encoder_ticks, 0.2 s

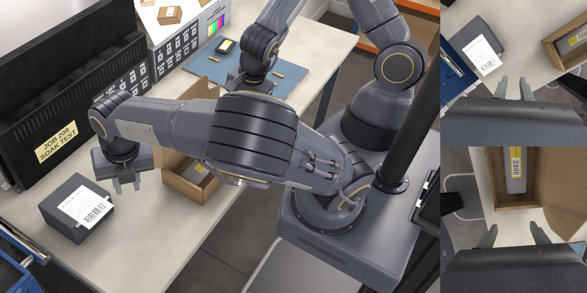R joints -1 48 43 116 115 -58 -4, 366 -6 112, 10 0 -99, 99 2 10, 70. L joints 63 25 52 105 137 -56 -31, 421 377 161, 10 -5 -99, -62 -78 -2, 26. Torso joints 583. Base. Camera -20 732 875, 35 -58 -74, -83 -55 3
2031,2598,2541,3368,3351,1388,2006,70,2768,2330,2644,3241,3607,1406,1694,26,583,0,0,2048

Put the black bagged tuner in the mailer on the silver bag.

2156,2512,2567,3430,3384,1407,1896,70,2767,2331,2644,3240,3606,1406,1694,26,583,0,0,2048
